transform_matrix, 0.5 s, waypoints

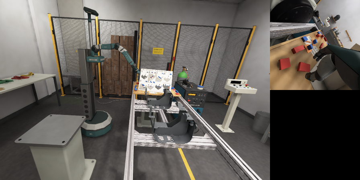R 755 -99 88, 3 -21 -98, 99 13 0, 57, tips 15 11 124, 21 83 126, 4 83 125. Base. Camera 674 -1752 517, 0 94 -34, 100 2 5
matrix: -0.126 0.992 0.028 0.755 0.969 0.129 -0.211 -0.099 -0.213 0.001 -0.977 0.088; gripper: 0.057; thumb: 0.015 0.011 0.124; index: 0.021 0.083 0.126; middle: 0.004 0.083 0.125
base: 0.000 0.000 0.000

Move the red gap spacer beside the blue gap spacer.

matrix: -0.125 0.992 0.028 0.755 0.969 0.128 -0.210 -0.098 -0.212 0.000 -0.977 0.043; thumb: 0.015 0.010 0.124; middle: 0.004 0.082 0.125
